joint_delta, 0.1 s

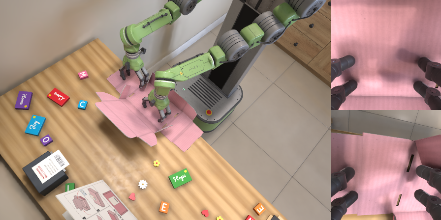R joints 1 18 54 22 47 -108 -68, 631 -153 32, 9 21 -97, -22 96 19, 79, tips 19 -48 147, 18 47 147, -18 48 147, -18 -48 147. L joints -16 48 21 17 30 -98 -44, 667 29 18, 6 -2 -100, -1 100 -2, 81, tips 19 48 146, 18 -48 147, -18 -48 146, -18 48 147. Torso joints 703. Base. Camera 1129 355 1140, -40 -23 -89, -70 70 13

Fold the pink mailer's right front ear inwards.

R449595447433470458607501t500500500i500501500m500500500r500501500 L496492484501480525494485t501496501i500503502m500499500r500501500 T498 B500500500
